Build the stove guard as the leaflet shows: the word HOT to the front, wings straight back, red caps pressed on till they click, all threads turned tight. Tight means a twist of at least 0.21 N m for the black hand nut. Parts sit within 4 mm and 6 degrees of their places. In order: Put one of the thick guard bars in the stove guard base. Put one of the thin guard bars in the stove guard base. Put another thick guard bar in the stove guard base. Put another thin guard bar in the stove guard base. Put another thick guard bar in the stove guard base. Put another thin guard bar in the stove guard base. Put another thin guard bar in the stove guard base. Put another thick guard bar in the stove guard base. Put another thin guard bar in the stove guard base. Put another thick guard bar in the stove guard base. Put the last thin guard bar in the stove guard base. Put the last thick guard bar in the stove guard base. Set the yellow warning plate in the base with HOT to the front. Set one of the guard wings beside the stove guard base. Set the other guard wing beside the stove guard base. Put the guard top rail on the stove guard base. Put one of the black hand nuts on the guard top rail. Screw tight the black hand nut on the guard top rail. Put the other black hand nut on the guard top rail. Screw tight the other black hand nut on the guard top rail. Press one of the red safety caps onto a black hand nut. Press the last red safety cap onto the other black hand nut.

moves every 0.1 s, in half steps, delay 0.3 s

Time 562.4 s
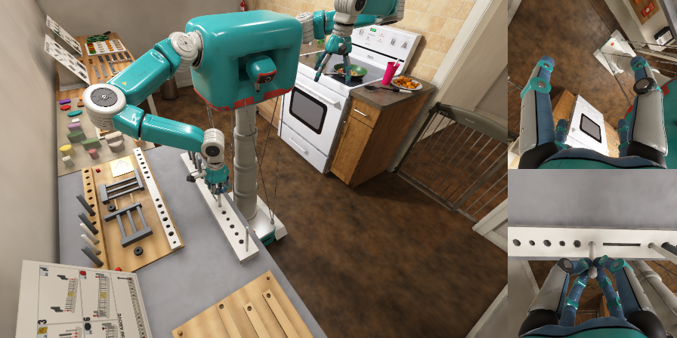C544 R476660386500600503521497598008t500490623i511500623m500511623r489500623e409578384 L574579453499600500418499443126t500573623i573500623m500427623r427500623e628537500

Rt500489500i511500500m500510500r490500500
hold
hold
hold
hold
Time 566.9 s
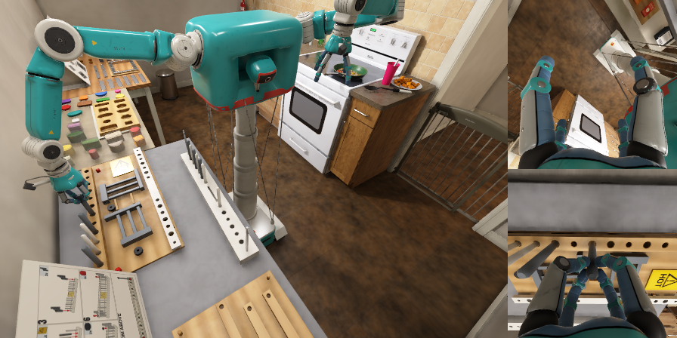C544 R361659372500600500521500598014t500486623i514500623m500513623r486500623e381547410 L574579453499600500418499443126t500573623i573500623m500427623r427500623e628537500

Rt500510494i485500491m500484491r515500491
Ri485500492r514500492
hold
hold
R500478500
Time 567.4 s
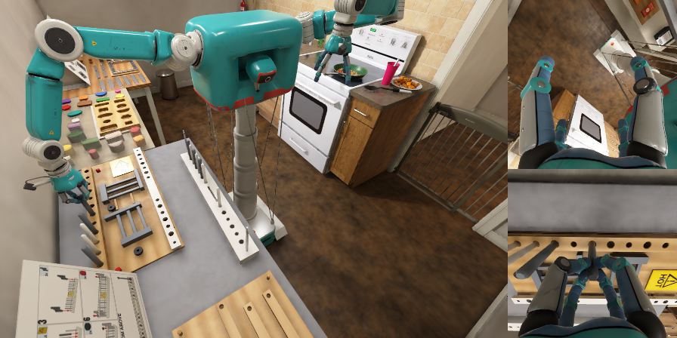C544 R361659372500600500521500598010t500488622i512500622m500512622r488500622e381547410 L574579453499600500418499443126t500573623i573500623m500427623r427500623e628537500

R500456500
R501438502
R509434507t500511494i484500491r515500492
R543452525
R580478540
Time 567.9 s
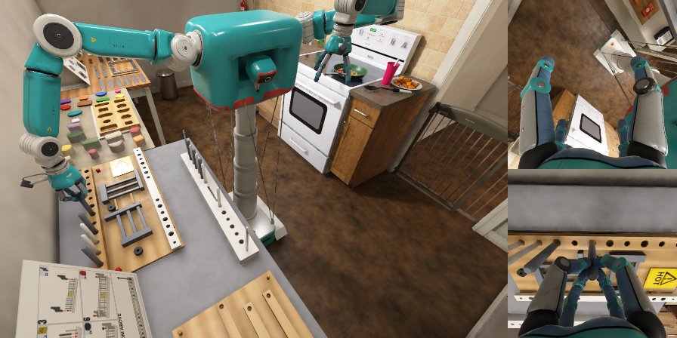C544 R361655372500600500521500598010t500488622i512500622m500512622r488500622e380544412 L574579453499600500418499443126t500573623i573500623m500427623r427500623e628537500

R606494531
R619500515e504490505
R624502500
R625504489
R624504490
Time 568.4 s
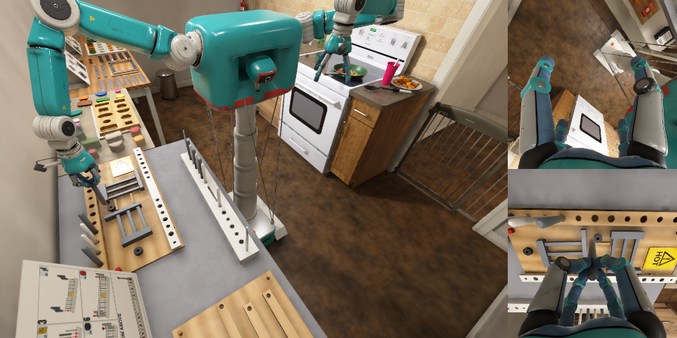C544 R377645378500600500521500598010t500488622i512500622m500512622r488500622e381532420 L574579453500600500418499443126t500573623i573500623m500427623r427500623e628537500

R621504489
R623504488499502498500
R624504490
R625502489
R624502490
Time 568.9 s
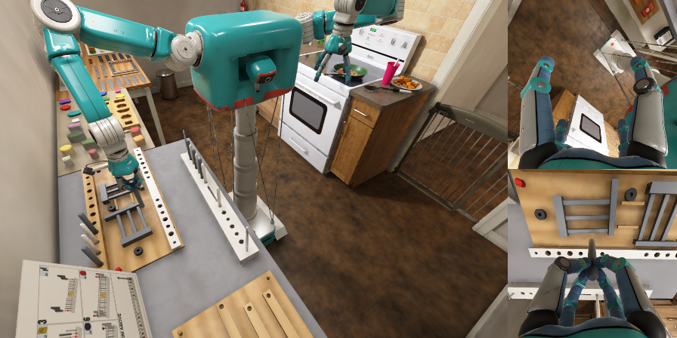C544 R411646377500600500521500598010t500488622i512500622m500512622r488500622e382537414 L574579453499600500418499443126t500573623i573500623m500427623r427500623e628537500

R624504490
R624504490e555574434
R621502493e570566434
R618502496
R607506512
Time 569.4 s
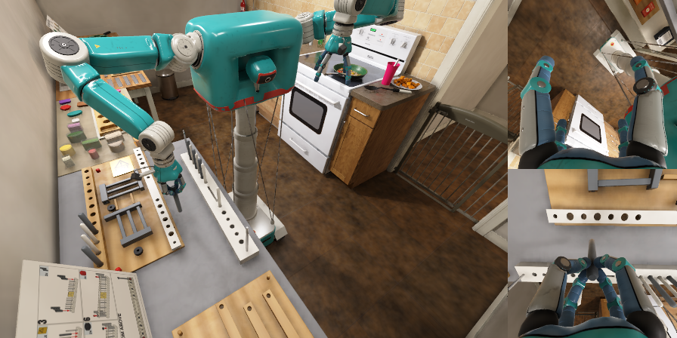C544 R445648374501600500521500598010t500488622i512500622m500512622r488500622e388556399 L574579453499600500418499443126t500573623i573500623m500427623r427500623e628537501

R588508524498500501500
R564506528
R540504524
R519502514
hold
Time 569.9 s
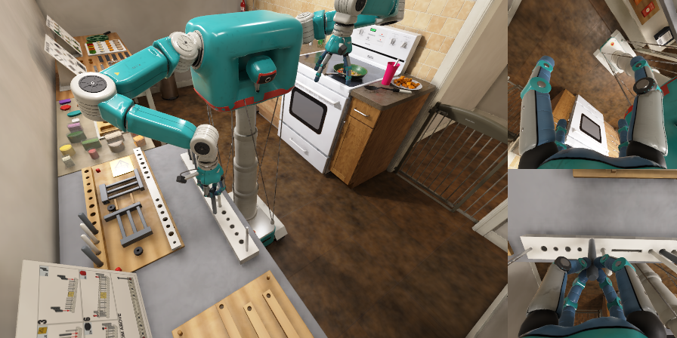C544 R476650375500600500521500598010t500488622i512500622m500512622r488500622e407573384 L575579453499600500418499443126t500573623i573500623m500427623r427500623e628537501

R499498503
hold
hold
hold
hold
R497508499502500499500
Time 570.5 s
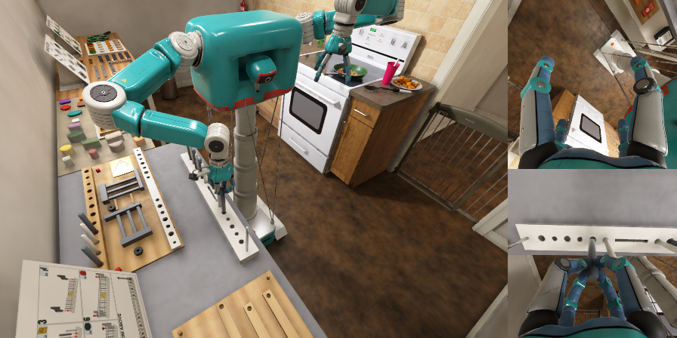C544 R481651379500600500521500598010t500488622i512500622m500512622r488500622e412576383 L574579453499600500418499443126t500573623i573500623m500427623r427500623e628537500

R496518500506500498500
R496524502
R499526503
R501528502
R500528500i485499491r515499492
R498518501
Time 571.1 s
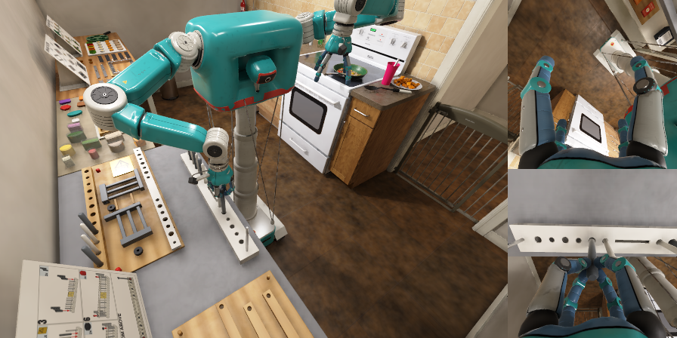C544 R481655378501600502521497598010t500488622i512500622m500512622r488500622e412578383 L574579453499600500418499443126t500573623i573500623m500427623r427500623e628537500

Re504496500
hold
hold
hold
hold
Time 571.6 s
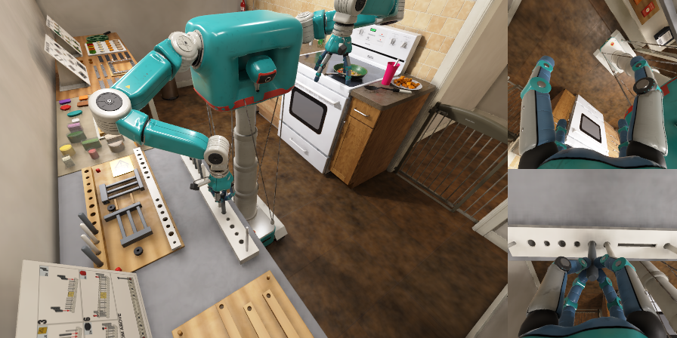C544 R481660378501600502521497598010t500488622i512500622m500512622r488500622e413581383 L574579453499600500418499443126t500573623i573500623m500427623r427500623e628536500

R498498501i485499491r515499491
Ri485499491r515499491
Ri485499491r515499491
Ri485499492r515499492
Ri485499492r515499492
Ri485499492r515499492
Ri485499492r515499492
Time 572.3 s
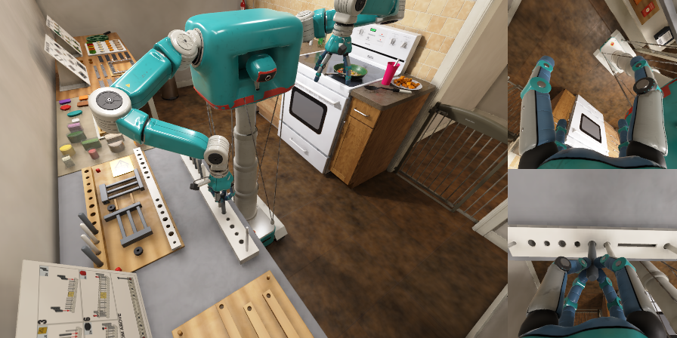C544 R481660378501600502521497598010t500488622i512500622m500512622r488500622e413580383 L574579453499600500418499443126t500573623i573500623m500427623r427500623e628536500

Ri485499491r515499491
Rt500508496i489499495m500488494r511499495
Rt500502499i497500499m500496499r503500499
Rt500499500i501500500m500501500r499500500
Rt500498500i502500500m500502500r498500500
R499500503t500497500i503500500m500503500r497500500
Rt500496500i504500500m500505500r496500500
Rt500492500i509500500m500509500r492500500
Rr492500500
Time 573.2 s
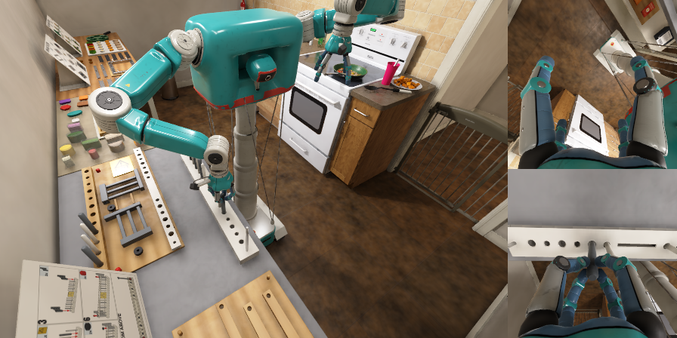C544 R481660378501600502521497598015t500486623i514500623m500514623r486500623e413580383 L574579453499600500418499443126t500573623i573500623m500427623r427500623e628536500

Rt500495500
hold
hold
hold
R500492500
